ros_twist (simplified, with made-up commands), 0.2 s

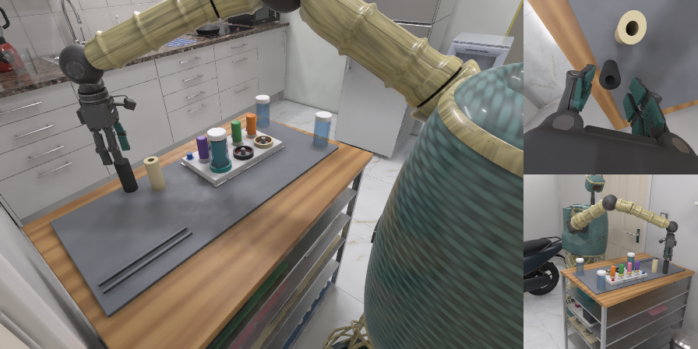R 878 98 143, 0 0 -100, -69 73 0, 58. Base. Camera 168 403 546, 47 -65 -60, -82 -57 -2

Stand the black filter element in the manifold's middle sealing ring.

twist: {linear: {x: -0.001, y: 0.000, z: -0.004}, angular: {x: 0.00, y: 0.00, z: 0.00}}
gripper: {position: 0.058}
cmd_vel: {linear: {x: 0.000, y: 0.000}, angular: {z: 0.00}}
